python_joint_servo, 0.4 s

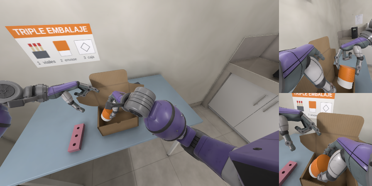R joints 47 19 -39 133 16 -90 66, 438 23 184, 13 50 -86, 99 -5 12, 50, tips 14 9 124, 24 74 126, 7 75 125, -11 43 56. L joints 63 52 -37 102 109 -57 -17, 481 106 228, -13 -57 -81, -62 68 -38, 60, tips 15 4 124, 15 -98 126, 6 -44 74, -10 -40 66. Torso joints 482. Base. Camera 140 -24 529, 71 -22 -67, -29 -96 0
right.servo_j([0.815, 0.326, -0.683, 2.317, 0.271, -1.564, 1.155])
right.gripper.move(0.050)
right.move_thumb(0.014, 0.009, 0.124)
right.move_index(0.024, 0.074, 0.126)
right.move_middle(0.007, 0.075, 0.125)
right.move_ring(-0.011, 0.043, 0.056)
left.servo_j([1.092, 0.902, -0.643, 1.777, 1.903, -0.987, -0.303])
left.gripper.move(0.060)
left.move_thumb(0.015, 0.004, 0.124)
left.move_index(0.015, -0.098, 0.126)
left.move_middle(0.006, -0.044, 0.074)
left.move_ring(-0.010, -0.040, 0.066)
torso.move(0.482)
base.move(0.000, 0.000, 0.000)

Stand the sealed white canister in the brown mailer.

right.servo_j([0.957, 0.466, -0.684, 2.148, 0.699, -1.336, 0.683])
right.gripper.move(0.036)
right.move_thumb(0.019, 0.056, 0.111)
right.move_index(0.021, 0.051, 0.119)
right.move_middle(0.006, 0.053, 0.118)
left.servo_j([1.173, 0.821, -0.589, 1.668, 1.936, -1.145, -0.835])
left.gripper.move(0.065)
left.move_thumb(0.015, 0.009, 0.124)
left.move_index(0.015, -0.102, 0.124)
left.move_ring(-0.010, -0.040, 0.065)
